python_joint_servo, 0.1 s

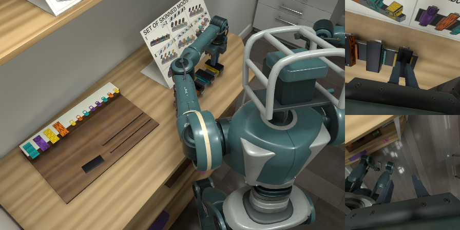R joints 148 67 -123 132 -62 93 30, 302 -262 1004, 0 0 -100, 49 -87 1, 50. L joints 88 -1 -85 45 -95 92 86, 584 3 874, 1 0 -100, 65 -76 0, 14. Torso joints 305. Base. Camera -421 374 1876, 59 -9 -80, -20 -98 -3
right.servo_j([2.576, 1.171, -2.154, 2.299, -1.074, 1.618, 0.518])
right.gripper.move(0.050)
left.servo_j([1.540, -0.015, -1.487, 0.786, -1.656, 1.604, 1.506])
left.gripper.move(0.014)
torso.move(0.305)
base.move(0.000, 0.000, 0.000)

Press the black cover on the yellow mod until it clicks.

left.servo_j([1.535, -0.016, -1.489, 0.786, -1.658, 1.600, 1.506])
